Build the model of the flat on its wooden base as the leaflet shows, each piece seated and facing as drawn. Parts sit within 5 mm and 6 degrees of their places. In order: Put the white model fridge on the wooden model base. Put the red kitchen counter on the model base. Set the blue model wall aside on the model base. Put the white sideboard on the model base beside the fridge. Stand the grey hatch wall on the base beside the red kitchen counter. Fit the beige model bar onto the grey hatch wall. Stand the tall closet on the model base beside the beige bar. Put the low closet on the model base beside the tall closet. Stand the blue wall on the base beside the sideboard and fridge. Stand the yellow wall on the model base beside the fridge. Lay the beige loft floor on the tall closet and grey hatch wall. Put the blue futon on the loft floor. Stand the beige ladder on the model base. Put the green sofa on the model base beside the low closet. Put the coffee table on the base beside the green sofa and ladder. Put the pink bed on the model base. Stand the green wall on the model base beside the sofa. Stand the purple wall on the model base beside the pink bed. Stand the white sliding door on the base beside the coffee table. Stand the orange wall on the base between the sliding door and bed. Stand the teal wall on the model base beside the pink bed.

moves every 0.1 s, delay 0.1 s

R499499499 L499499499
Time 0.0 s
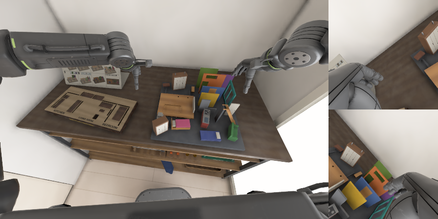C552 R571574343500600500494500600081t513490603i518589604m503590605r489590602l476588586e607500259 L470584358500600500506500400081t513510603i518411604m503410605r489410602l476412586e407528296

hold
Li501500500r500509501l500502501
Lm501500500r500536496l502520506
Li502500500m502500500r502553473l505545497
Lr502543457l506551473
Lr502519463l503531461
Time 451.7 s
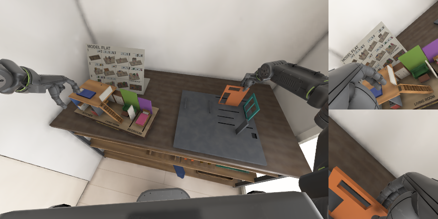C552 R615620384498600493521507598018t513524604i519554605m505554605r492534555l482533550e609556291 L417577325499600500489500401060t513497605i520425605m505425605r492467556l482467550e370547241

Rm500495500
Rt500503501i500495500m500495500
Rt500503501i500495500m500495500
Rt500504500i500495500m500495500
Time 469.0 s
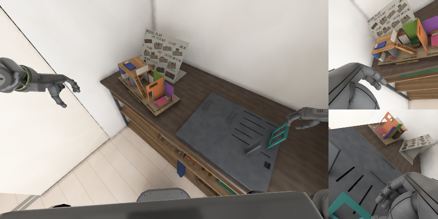C552 R644617320500600500424500565018t513524604i520555605m505555605r492534555l482533550e628551247 L416577325499600500489500401060t513497605i520425605m505425605r492467556l482467550e370547242

hold
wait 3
R498499500
R497499500
hold
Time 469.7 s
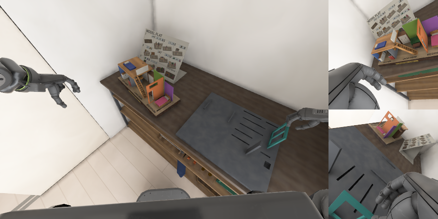C552 R644617320500600500424500565018t513524604i520555605m505555605r492534555l482533550e628551247 L416577325499600500489500401060t513497605i520425605m505425605r492467556l482467550e370547242

hold
hold
hold
R500508498
R500516498
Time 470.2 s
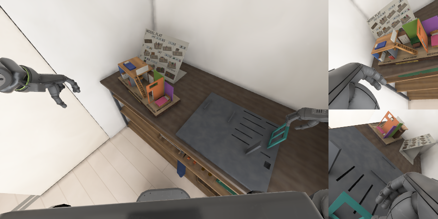C552 R644617320500600500424500565018t513524604i520555605m505555605r492534555l482533550e628551247 L416577325499600500489500401060t513497605i520425605m505425605r492467556l482467550e370547242

R500523498
R500523498
R500517498500500500500
hold
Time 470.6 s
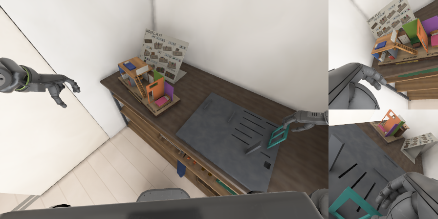C552 R644623320500600500424500565018t513524604i520555605m505555605r492534555l482533550e628552249 L416577325499600500489500401060t513497605i520425605m505425605r492467556l482467550e370547242

hold
Rt500502500i500497500m500497500
Rt500504500i500495500m500495500
Ri500495500m500495500
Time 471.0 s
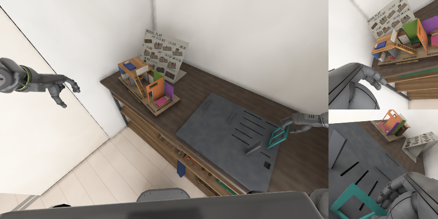C552 R644625320500600500424500565017t513524604i520554605m505554605r492534555l482533550e628553250 L416577325499600500489500401060t513497605i520425605m505425605r492467556l482467550e370547242

Rt500504500i500494500m500495500
Rt500504500i500494500m500495500
Rt500504500i500494500m500495500
Rt500504500i500495500m500495500
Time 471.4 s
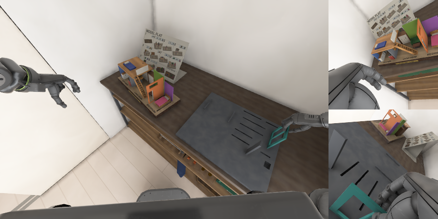C552 R644625320500600500424500565006t513529604i520547606m505547605r492534555l482533550e628553250 L416577325499600500489500401060t513497605i520425605m505425605r492467556l482467550e370547242

Rt500503499i499497499m500499499
Rt501510496i498495497m500497497r500500499l500500499
Rt502517493i498492496m499494496r500500497l501500498
Rt502519492i498493496
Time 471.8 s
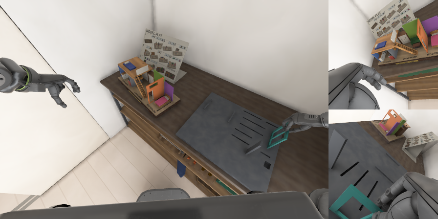C552 R644625320500600500424500565003t512529605i520544606m505545605r492534555l482533550e628553250 L416577325499600500489500401060t513497605i520425605m505425605r492467556l482467550e370547242

Rt502520492i498492496m499493497l501500498
Ri498492496r500500498l500500498
Rt503519493r500500498
Rm500494498r500500498l500500498
hold
Rr500500498l500501498
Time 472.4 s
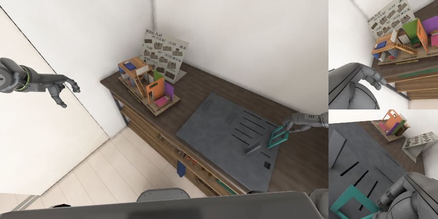C552 R644625320500600500424500565001t512529604i519542606m504543605r492534551l482533546e628553250 L416577325499600500489500401060t513497605i520425605m505425605r492467556l482467550e370547242

R500498500
R500490500
R498481500r500501498l500501499
R492469502
R481463505
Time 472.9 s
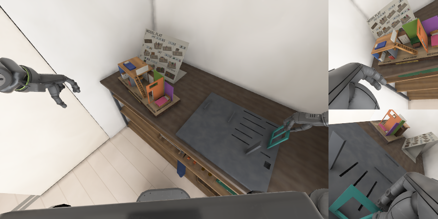C552 R644623320500600500424500565001t512529604i519542606m504543605r492534549l482534544e628552249 L416577325499600500489500401060t513497605i520425605m505425605r492467556l482467550e370547242

R465469511500501500500
R448479517
R437489521501502501500t503520493i499494497r499501499l500500499
R431494524501502501500
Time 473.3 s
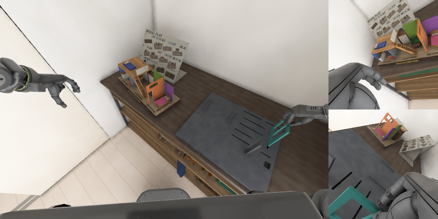C552 R636614323500600500424500565001t512529604i519542605m504544605r492535547l482535543e629550245 L416577325499600500489500401060t513497605i520425605m505425605r492467556l482467550e370547242

R429496524501502502500
R429496524501502502500
R428496524501502502500
R429496524501502501500
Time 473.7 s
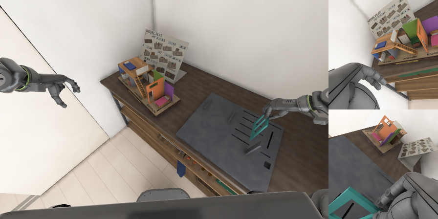C552 R615613331500600500426500567001t512530605i520542605m504544605r491536547l481535542e629550246 L416577325499600500489500401060t513497605i520425605m505425605r492467556l482467550e370547242

R428496524501502501500
R429497524501502501500
R429497524501502501500
R429497524501502501500
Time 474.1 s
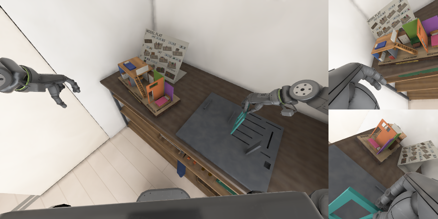C552 R593612339499600500427499568001t512530605i520542605m504544606r491536547l481535542e628552254 L417577325499600500489500401060t513497605i520425605m505425605r492467556l482467550e370547242

R429497524501502501500e487510543
R429497524502502501500e483507547
R429497524502503501500
R429497523
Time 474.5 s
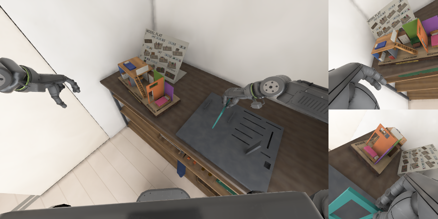C552 R571611347498600501429498570001t511530605i520542605m504544606r491536547l481535542e624556267 L417577325499600500489500401060t513497605i520425605m505425605r492467556l482467550e370547242

R429497523501502501500
R429498523501502501500
R430498524501502501500
R430498524501503501500
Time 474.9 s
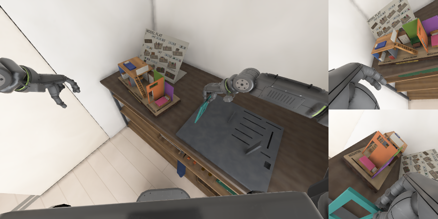C552 R549611354498600502430497572001t511530605i520542605m504544606r491536547l481535542e616558282 L417577325499600500489500401060t513497605i520425605m505425605r492467556l482467550e370547241

R430498524t504520492i497493497m500493496
R430498524501503500500e450505546
R430497524e445503544
R430498524501502501500e442504540
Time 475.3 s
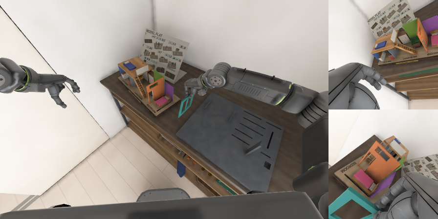C552 R528611362497600502432497573001t511530605i519542605m504544605r491536547l481535542e603561297 L417577325499600500489500401060t513497605i520425605m505425605r492467556l482467550e371547241

R432500523502502501500e441504535
R438504521502502501500
R454513515
R471521509
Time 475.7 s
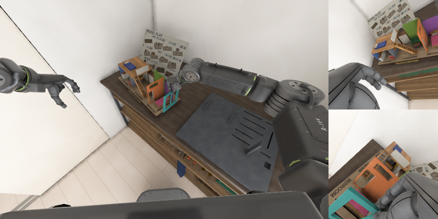C552 R506611369497600502434496575001t511530605i519542605m504544605r491536547l481535542e585562308 L417577325499600500489500401060t513497605i520425605m505425605r492467556l482467550e371547241

R487520504
hold
hold
R501502499
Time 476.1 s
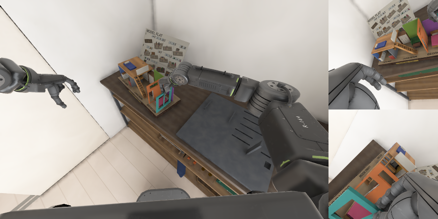C552 R499616372497600503434495575001t511530605i519542605m504544605r491536547l481535542e578565311 L417577325500600500489500401060t513497605i520425605m505425605r492467556l482467550e371547241

hold
hold
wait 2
R503499499
R503499499500501500500
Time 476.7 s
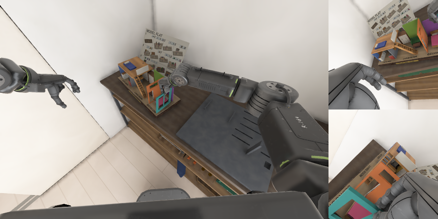C552 R499617372497600504434495575001t511530605i519542605m504544605r491536547l481535542e578566311 L417577325500600500489500401060t513497605i520425605m505425605r492467556l482467550e371547241

R503499499
hold
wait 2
Ri499494497
Rt504518493i499495498m501494497
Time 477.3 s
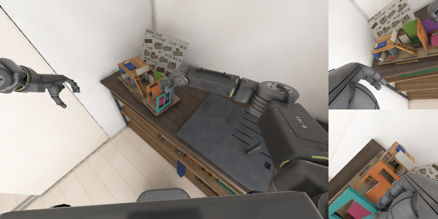C552 R499617372497600503435495576001t511530605i519542605m504544605r491536547l481535542e578566311 L417577325500600500489500401060t513497605i520425605m505425605r492467556l482467550e371547241

Rt504517493m501495497
Rt504516494i500496498
hold
Rm499495498
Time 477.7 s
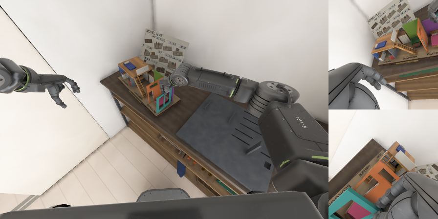C552 R499617372497600503435495576001t512530604i519542605m506545605r491536547l481535542e578566311 L417577325500600500489500401060t513497605i520425605m505425605r492467556l482467550e371547241

Rt504515495
hold
Ri499497498
hold
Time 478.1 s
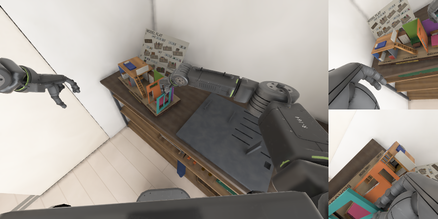C552 R499617372497600503435495576001t512530605i520542605m505545606r491536547l481535542e578566311 L417577325500600500489500401060t513497605i520425605m505425605r492467556l482467550e371547241

hold
R500499502501505499500
R500499506503509497500
R499499508503513496500
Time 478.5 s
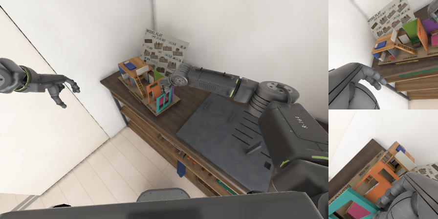C552 R499617372497600504435495576001t512530605i520542605m505545606r491536547l481535542e578566311 L417577325500600500489500401060t513497605i520425605m505425605r492467556l482467550e371547241

R499499508504513496500
R499499506503510497500
hold
hold
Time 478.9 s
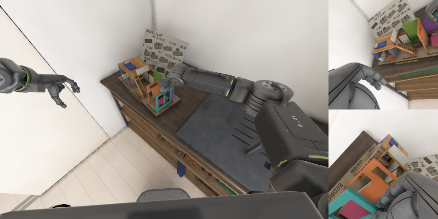C552 R499617375502600507445495584001t512530605i520542606m505545606r491536547l481535542e575566312 L417577325500600500489500401060t513497605i520425605m505425605r492467556l482467550e371547241

hold
hold
hold
R501501500
R502503501500499499500
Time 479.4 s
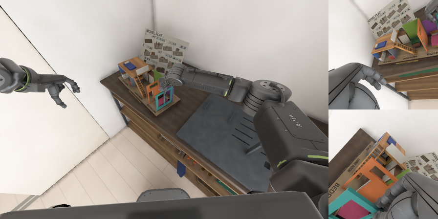C552 R499617376503600508447495585001t512530605i520542606m505545606r491536547l481535542e574566312 L417577325500600500489500401060t513497605i520425605m505425605r492467556l482467550e371547241

R502504501
R502504500
hold
hold
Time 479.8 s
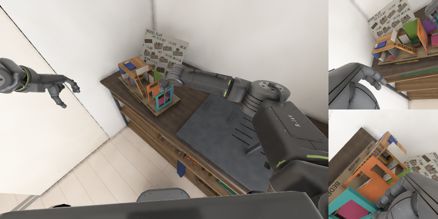C552 R499618376503600508447495584001t512530605i520542606m505545606r491536547l481535542e574566312 L417577325500600500489500401060t513497605i520425605m505425605r492467556l482467550e371547241

R501500499
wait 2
R501502499
R501505499
R501509499
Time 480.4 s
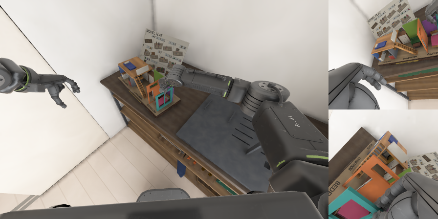C552 R499619376503600508446495584001t512530605i520543606m505545606r491536547l481535542e573566312 L417577325500600500489500401060t513497605i520425605m505425605r492467556l482467550e371547241

R501511499
R502511499
hold
hold
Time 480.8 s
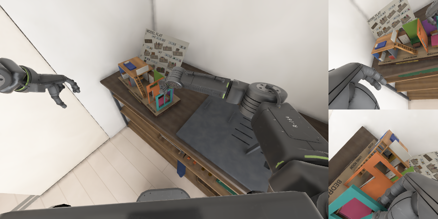C552 R499621376503600508446495584000t513531604i520542606m505545606r491536547l481535542e573568312 L417577325500600500489500401060t513497605i520425605m505425605r492467556l482467550e371547241

hold
hold
R501495498
R500492499
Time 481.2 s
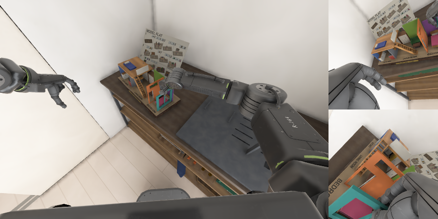C552 R499622376503600508447495584000t515532604i520542606m505544605r491536547l481535542e573568312 L417577325500600500489500401060t513497605i520425605m505425605r492467556l482467550e371547241

R500491499
hold
hold
hold
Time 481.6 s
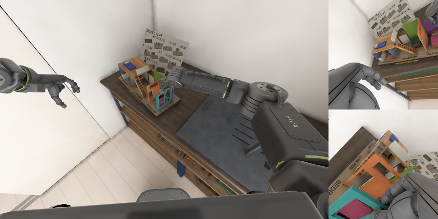C552 R499620376503600508447495584000t515532604i520542606m505544605r491536547l481535542e573567312 L417577325500600500489500401060t513497605i520425605m505425605r492467556l482467550e371547241

hold
Rt500513495m500495497
hold
R502500499500504501500
R502501499500507502500e498499501
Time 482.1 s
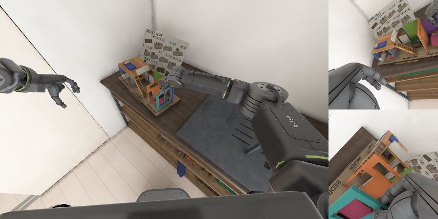C552 R499620376503600508447495584000t515532604i520542606m506544605r491536547l481535542e573567312 L417577325500600500489500401060t513497605i520425605m505425605r492467556l482467550e371547241

R502502499
R502501499500504501500
Rt499512495i499497498
hold
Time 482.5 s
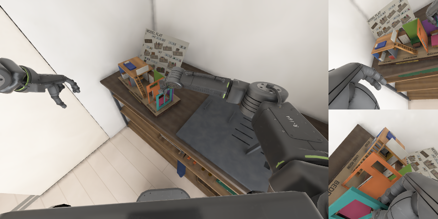C552 R499621376502600507452495587000t515532604i520542606m506544605r491536547l481535542e573567312 L417577325500600500489500401060t513497605i520425605m505425605r492467556l482467550e371547241

R501499499
hold
R501499499500501500500i499499499
R501499499500503500500
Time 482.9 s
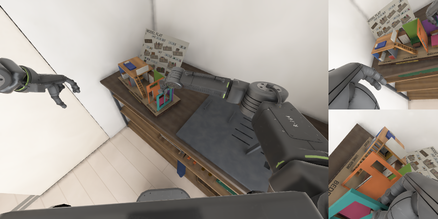C552 R499620376503600507452495588000t514532604i520542605m506544605r491536547l481535542e573567312 L417577325500600500489500401060t513497605i520425605m505425605r492467556l482467550e371547241

R500499499500505500500
R500500498500507500500
R500500498500507499500
hold
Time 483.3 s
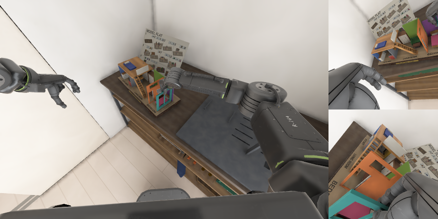C552 R499621376503600507457495590000t514532604i519542605m506544605r491536547l481535542e572567312 L417577325500600500489500401060t513497605i520425605m505425605r492467556l482467550e371547241

hold
R501499499t499512495
hold
hold
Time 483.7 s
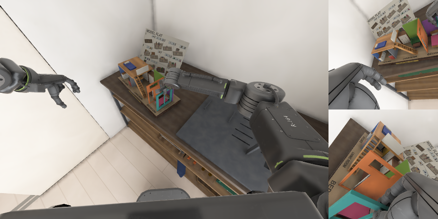C552 R499621376504600507460495591000t513532604i519542605m506544605r491536547l481535542e572567312 L417577325500600500489500401060t513497605i520425605m505425605r492467556l482467550e371547241

R501500499501502500500
R501500499501504499500
R501502498
R501503498
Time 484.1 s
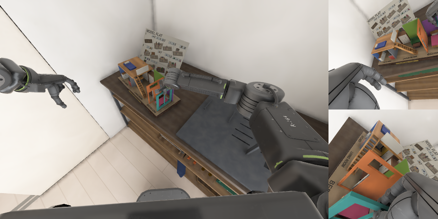C552 R499621376505600507462495592000t513532603i519542605m506544605r491536547l481535542e571568312 L417577325500600500489500401060t513497605i520425605m505425605r492467556l482467550e371547241

hold
hold
hold
hold
R501502499
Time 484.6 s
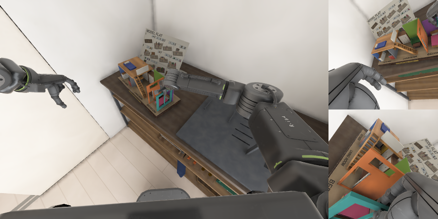C552 R499622376505600507463495593000t513532603i519542605m506544605r491536547l481535542e571568312 L417577325500600500489500401060t513497605i520425605m505425605r492467556l482467550e371547241

R501505499
R501509499
R501511499t498512496i500500499m499494497
R501510499
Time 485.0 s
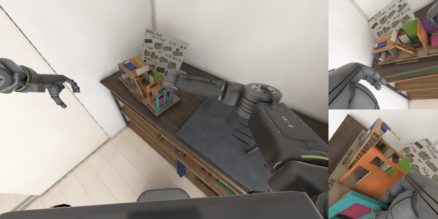C552 R499623376505600508463495593000t514533603i519542605m506543604r491536547l481535542e571569312 L417577325500600500489500401060t513497605i520425605m505425605r492467556l482467550e371547241

hold
hold
Rt499509497i499494498
hold
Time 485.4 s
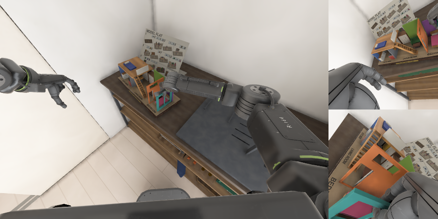C552 R499625376505600508463495593000t515535603i520541605m505542603r491536547l481535542e570570312 L417577325500600500489500401060t513497605i520425605m505425605r492467556l482467550e371547241

hold
R501496499
R501491499
R501490499
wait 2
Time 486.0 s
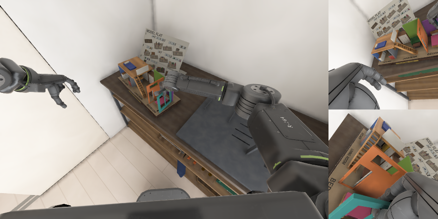C552 R499623376505600507463495593000t515534603i520541605m505542604r491536547l481535542e571569312 L417577325500600500489500401060t513497605i520425605m505425605r492467556l482467550e371547241

hold
hold
hold
R501482499
